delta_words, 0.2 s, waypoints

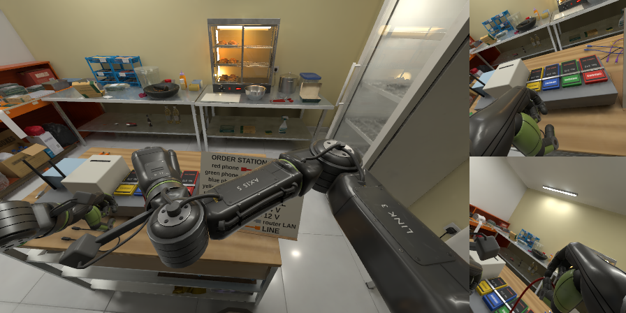R -204 261 262, -47 70 54, -30 -70 64, 0, tips 18 37 107, 19 50 108, 7 45 63, -10 43 56, -22 42 51. L -351 431 244, 23 97 9, 36 0 -93, 10, tips 18 -30 106, 18 -65 107, 6 -44 74, -10 -40 66, -21 -39 59. Base. Head 4 39. Camera 629, 0 63 78, 100 0 0

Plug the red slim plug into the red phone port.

R right 0 tipaway 0t501505497i501495497m500500500r500500500l501498502 L right 0 tipaway 0 open 1t500500500i500500500m500500500r500500500l499500500 B500635501
